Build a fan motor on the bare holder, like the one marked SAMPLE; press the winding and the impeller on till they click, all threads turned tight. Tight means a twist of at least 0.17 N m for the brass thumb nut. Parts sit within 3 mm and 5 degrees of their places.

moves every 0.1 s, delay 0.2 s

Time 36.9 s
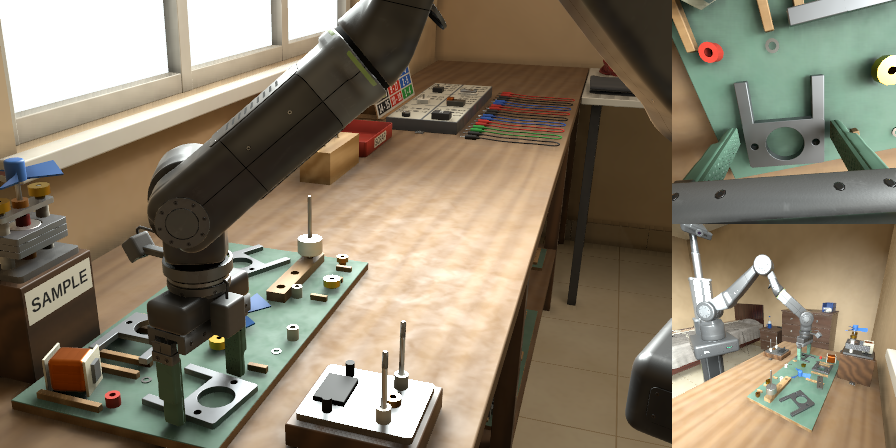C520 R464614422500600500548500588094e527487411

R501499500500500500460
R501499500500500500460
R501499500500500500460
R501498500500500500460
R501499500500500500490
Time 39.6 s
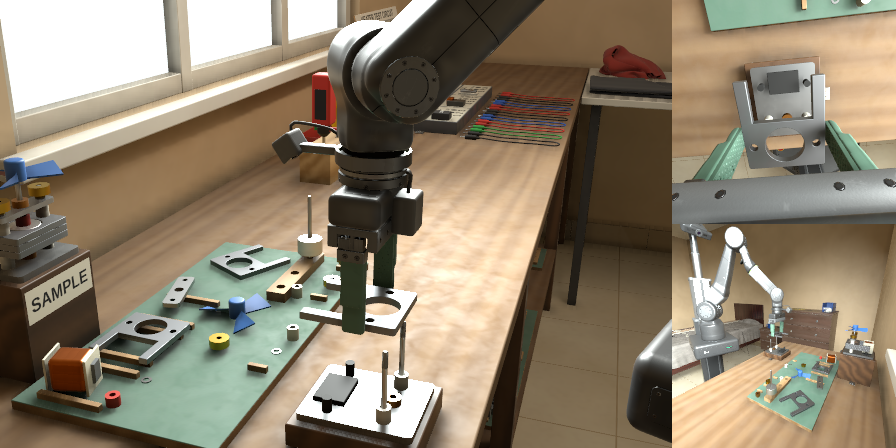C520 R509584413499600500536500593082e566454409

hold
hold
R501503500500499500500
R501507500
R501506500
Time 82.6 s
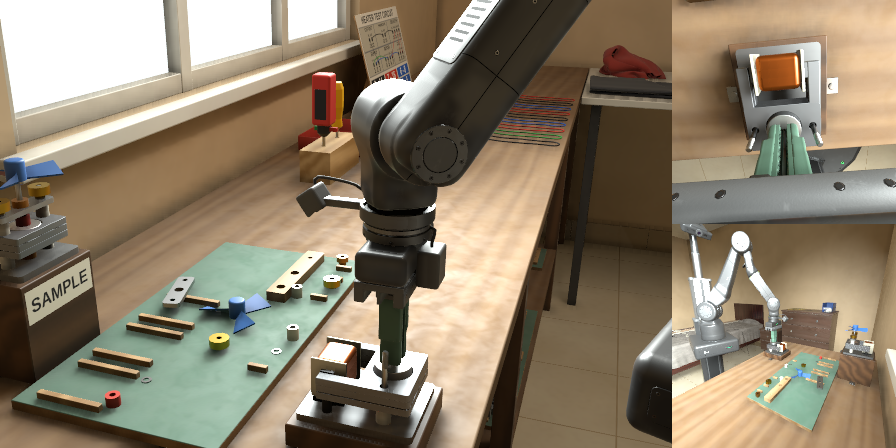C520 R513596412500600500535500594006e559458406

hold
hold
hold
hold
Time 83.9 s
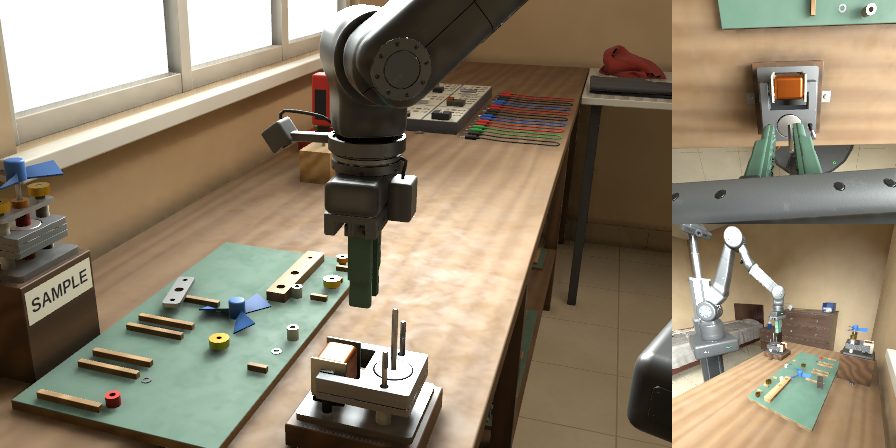C520 R503580413500600500527500596018e567453409

R453513505500489500500
R453514505500489501500
R454515505500489501500
R454515505500488501500
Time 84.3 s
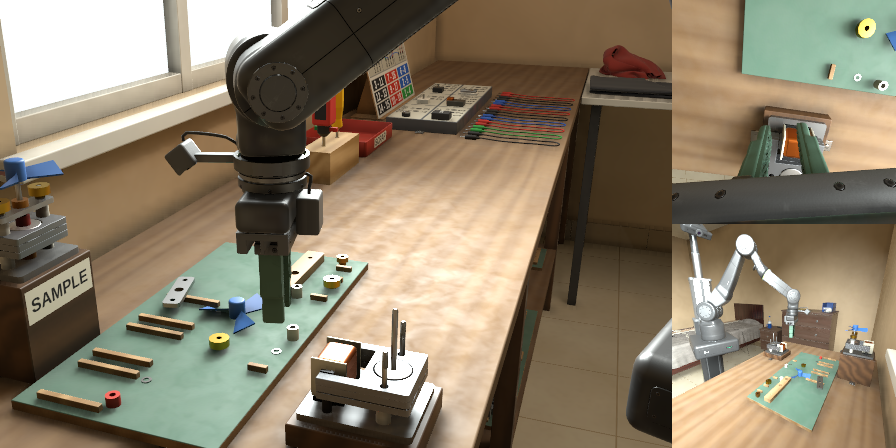C520 R482586415501600500510500599026e551463409

R454516505500488501500
R455517505500489501500
R456519505500489501500
R457521505500489501500
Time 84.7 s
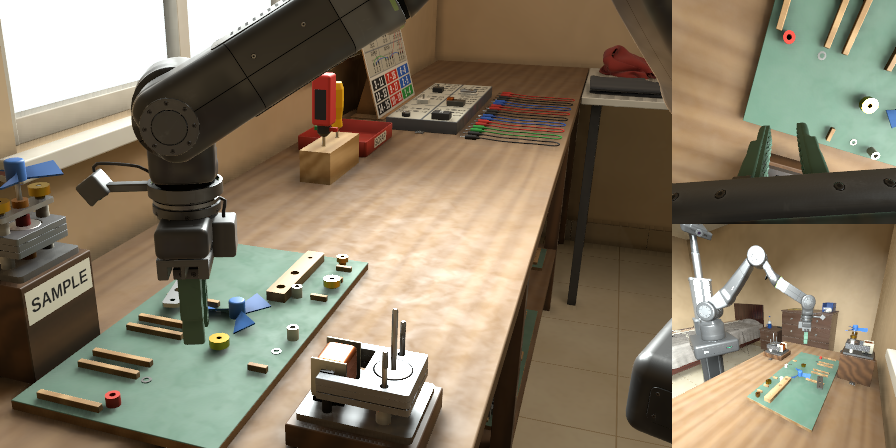C520 R461593418500600500492500600026e536476410

R460522504500490501500
R472519503500494501500
R485514502500497501500
R495506501
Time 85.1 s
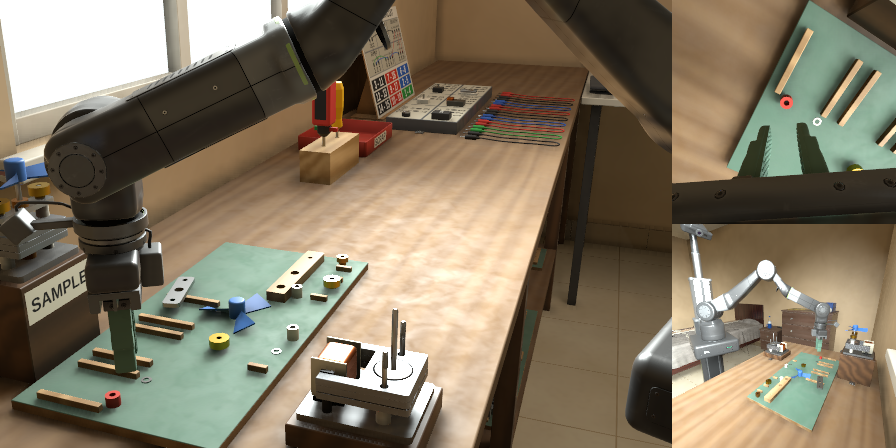C520 R443603420500600500477500597026e523493411

hold
R502499500500500500500
hold
R501499500
R501501500
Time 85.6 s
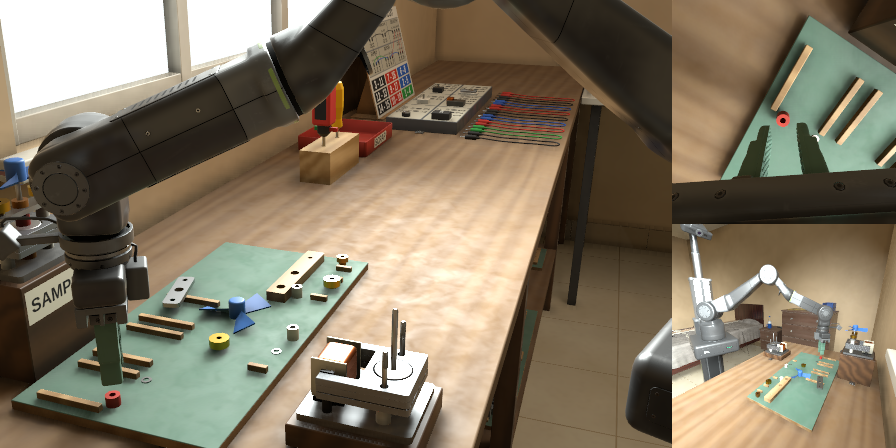C520 R440606420500600500475500597026e519499411

R501511500
R501521500
R501519500
R501511500
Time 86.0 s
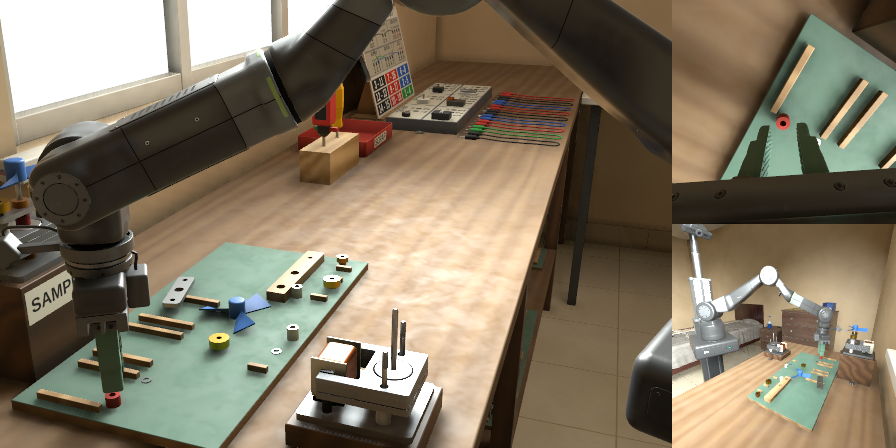C520 R440609420500600500475500597026e519500411

hold
hold
R502499500500500500474
hold
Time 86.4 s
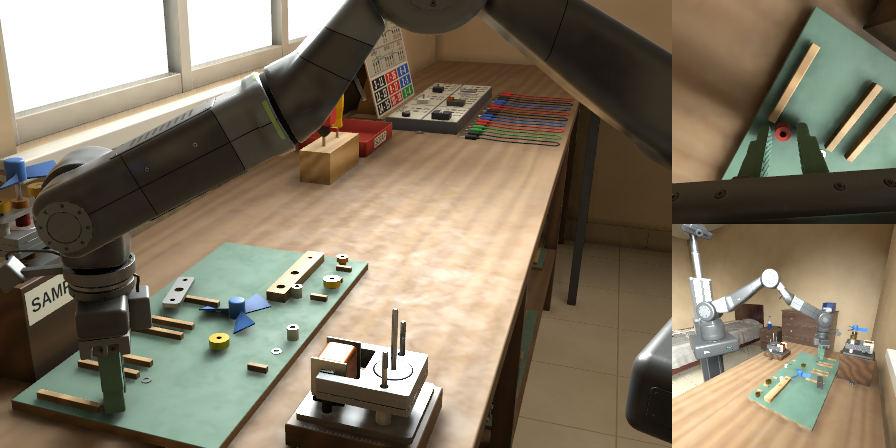C520 R440614420500600500475500597026e517504410

R501499500
hold
hold
hold
hold
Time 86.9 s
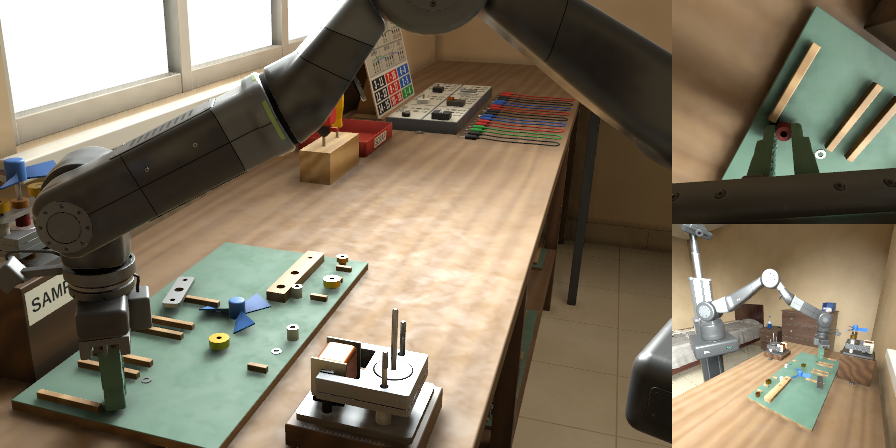C520 R440614420500600500475500597014e517504410

hold
hold
hold
R502498500
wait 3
R505488499500501501500
R510477499500502501500
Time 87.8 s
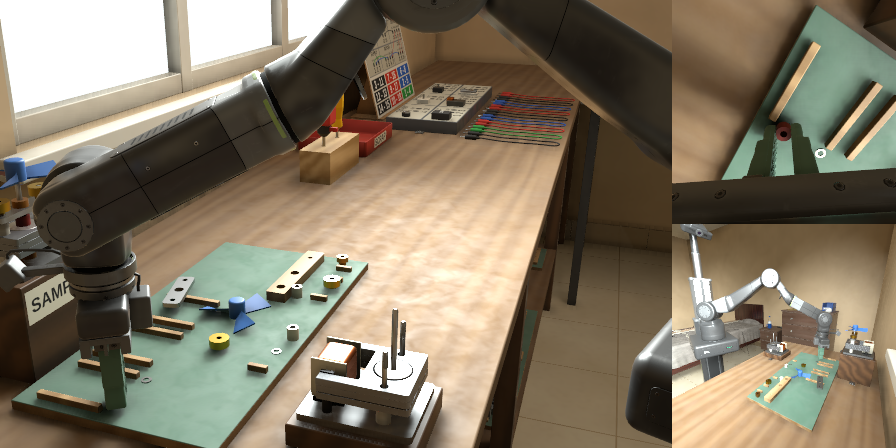C520 R440614420500600500475500597014e517503410

R523471498500505500500
R536472497500508499500
R543472495500510500500
R545473495500510500500
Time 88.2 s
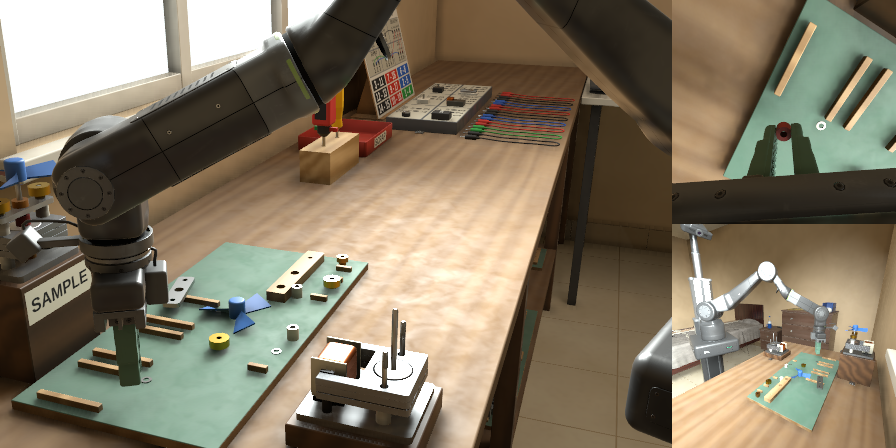C520 R447605419500600500481500598014e522495410

R546475495500510499500
R546477496500511499500
R547478496500511500500
R547479495500511500500
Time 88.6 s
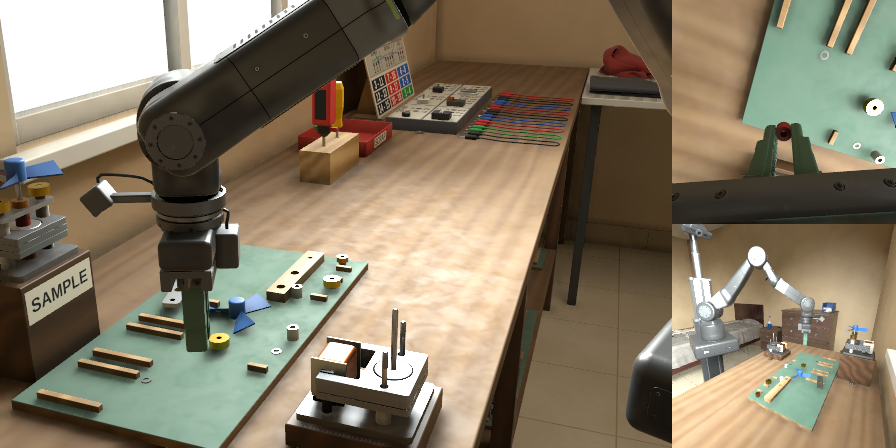C520 R466594417500600500496500600014e535477409

R547479495500511499500
R547480495500511499500
R548481495500511500500
R549482495500511500500
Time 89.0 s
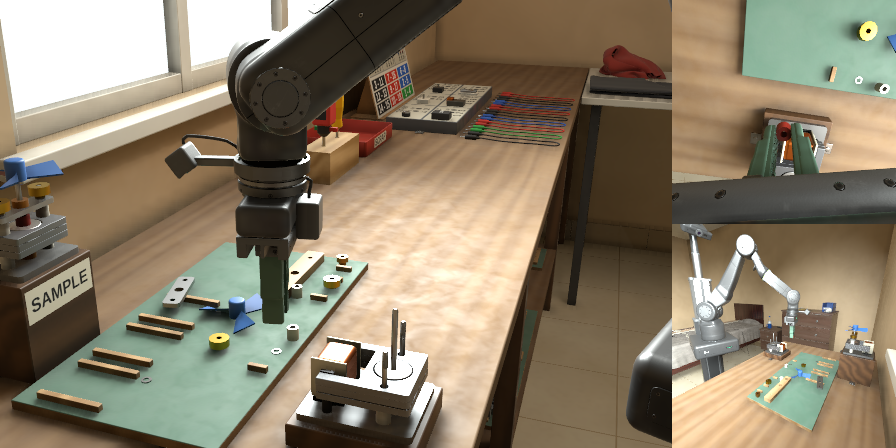C520 R486585415500600500513500599014e551463409

R548483496500511499500
R546486496499511499500
R533494497499508499500
R519502499500504500500
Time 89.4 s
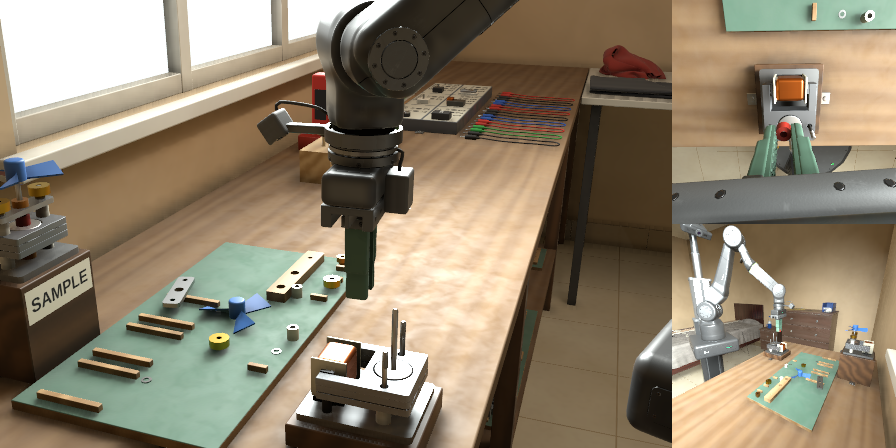C520 R507577412499600500530500595014e569452409

R507504500
R503501500
hold
hold
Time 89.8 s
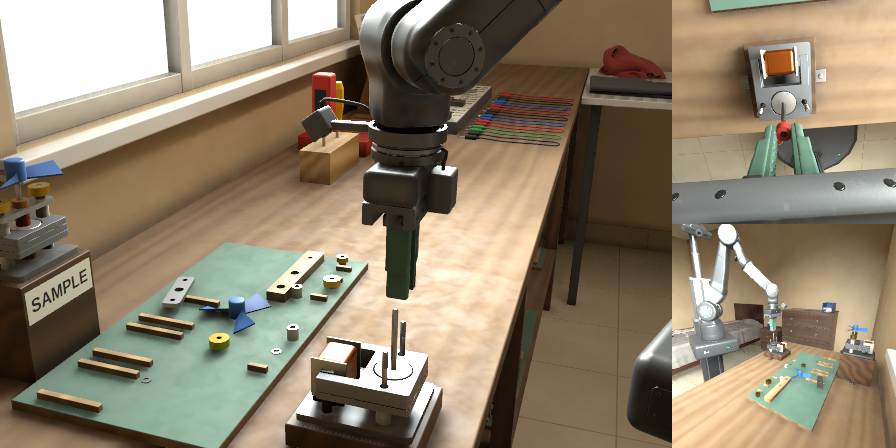C520 R514578412500600500535500594014e576449409

hold
hold
R500500501
hold
R500500501
R500500500
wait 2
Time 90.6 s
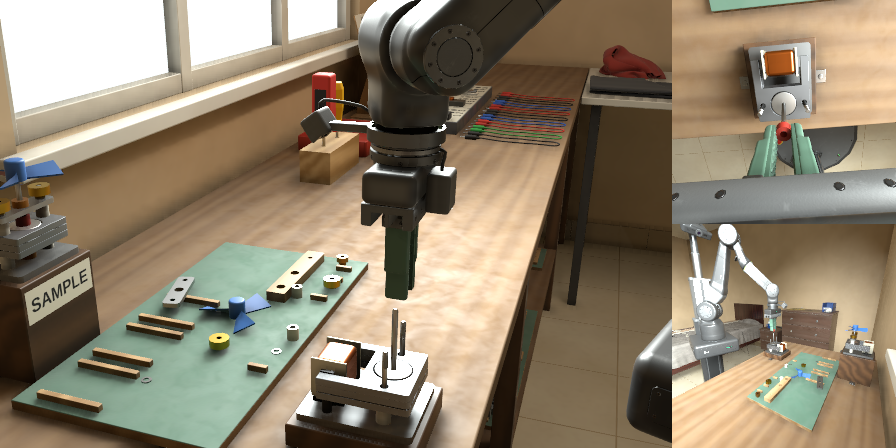C520 R514578412500600500535500594014e575449409

R501503501
R501507501
R501506501
R501504501
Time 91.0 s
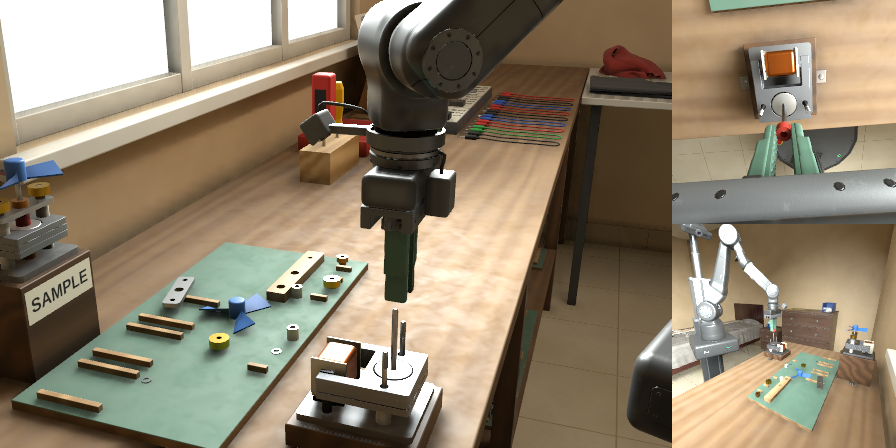C520 R514579412500600500535500594014e575450409

R501505500
R501507500
R501505500
hold
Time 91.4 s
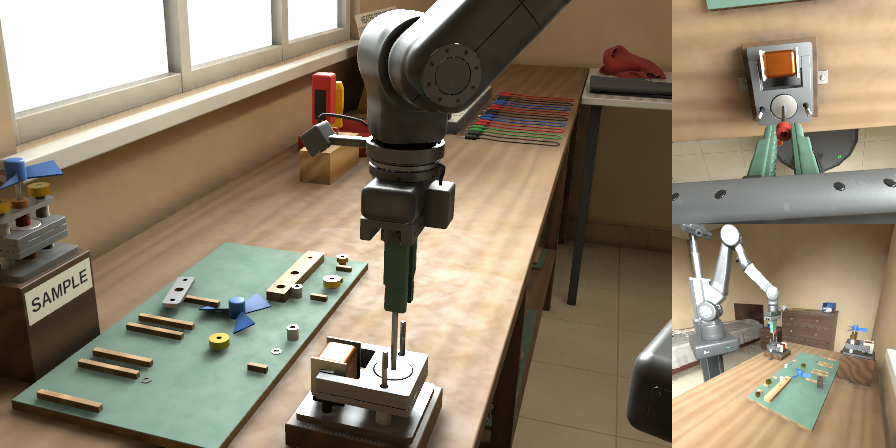C520 R514582412500600500535500594014e572451409

hold
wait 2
R501513501
R501527501
R501534500
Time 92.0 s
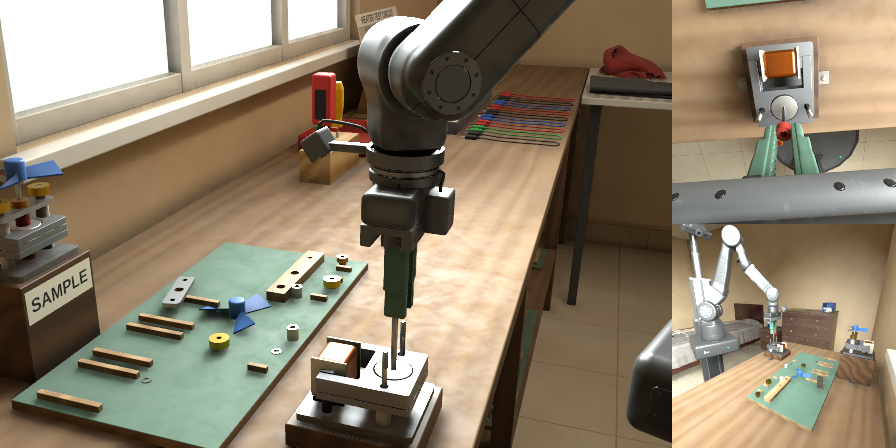C520 R514583411500600500535500594014e571451408

R501531500
R501520500
R501509501500500500510
R501503501500500500509
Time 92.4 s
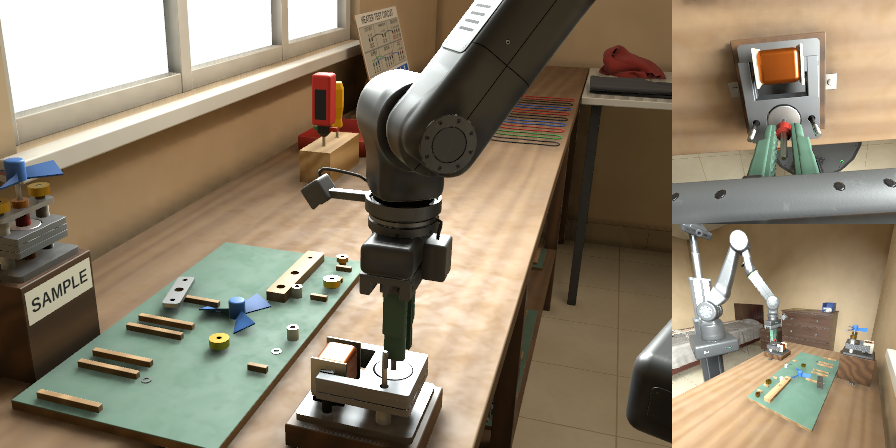C520 R514596411500600500535500594014e561457406

hold
hold
hold
hold
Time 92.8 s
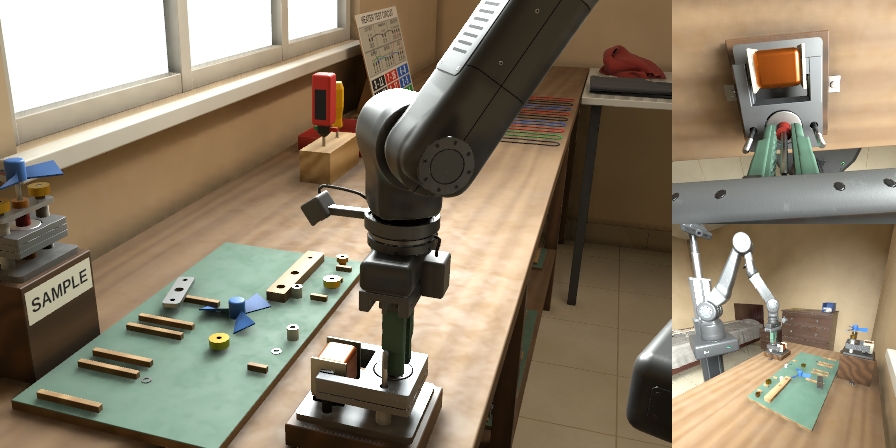C520 R514598412500600500535500594014e558458405

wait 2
R501487500
R501473500
R501459501
R499453505500501500500
